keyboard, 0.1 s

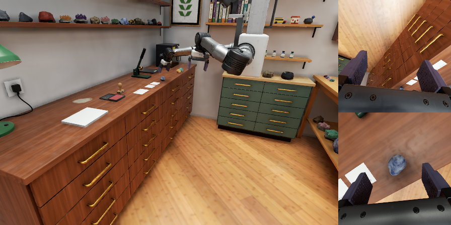R -42 377 1796, -28 92 27, 69 0 72, 94. L 183 237 1225, -10 99 9, -99 -9 -6, 94. Base. Camera 631, 1 41 91, 100 -2 0

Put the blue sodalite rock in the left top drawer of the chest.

R> a1 f9 w2 x18
